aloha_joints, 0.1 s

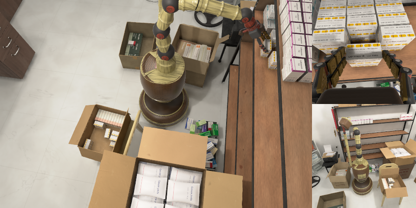R joints -2 -8 13 98 -6 33 8, 668 9 1166, 69 -3 -73, -4 -100 1, 87. Torso joints 53. Base. Camera 212 -1007 2323, -12 39 -91, 98 18 -5
[-0.038, -0.131, 0.224, 1.710, -0.102, 0.583, 0.133, 0.66, 0.053, 0.000, 0.000, 0.000]

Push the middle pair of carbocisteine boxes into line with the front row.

[-0.040, -0.159, 0.226, 1.735, -0.105, 0.584, 0.137, 0.66, 0.053, 0.000, 0.000, 0.000]
